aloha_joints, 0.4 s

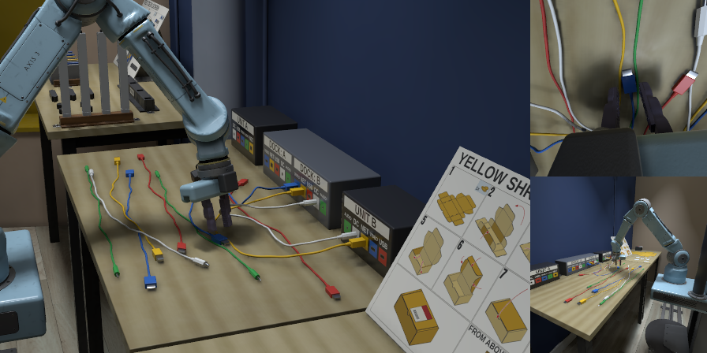R joints -30 37 -34 115 4 32 51, 536 -12 40, 10 -24 -97, -92 -38 0, 27. Torso joints 407. Base. Camera 127 -1364 608, 32 89 -32, 94 -34 0
[-0.517, 0.652, -0.597, 2.004, 0.071, 0.565, 0.889, 0.37, 0.407, 0.000, 0.000, 0.000]

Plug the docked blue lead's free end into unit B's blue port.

[-0.495, 0.669, -0.567, 2.058, 0.112, 0.473, 0.889, 0.33, 0.407, 0.000, 0.000, 0.000]
